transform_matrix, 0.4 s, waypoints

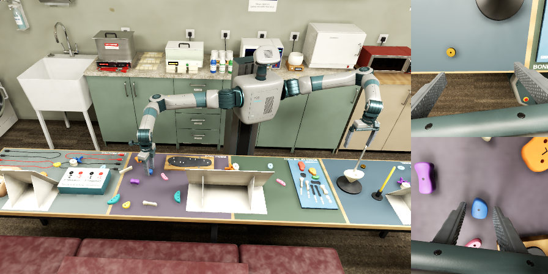R 232 -779 23, 0 0 -100, -79 61 0, 50. L 564 398 167, 0 0 -100, -24 -97 0, 128. Base. Camera 1439 -879 1178, -74 28 -61, 34 94 2
right matrix: -0.611 -0.791 -0.001 0.232 -0.791 0.611 0.004 -0.779 -0.003 0.003 -1.000 0.023; gripper: 0.050
left matrix: 0.971 -0.239 0.003 0.564 -0.239 -0.971 0.000 0.398 0.003 -0.001 -1.000 0.167; gripper: 0.128
base: 0.000 0.000 0.000

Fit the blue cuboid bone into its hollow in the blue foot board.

right matrix: -0.611 -0.792 0.001 0.232 -0.792 0.611 0.004 -0.779 -0.003 0.002 -1.000 0.022; gripper: 0.000
left matrix: 0.971 -0.239 0.003 0.564 -0.239 -0.971 -0.001 0.398 0.003 0.000 -1.000 0.167
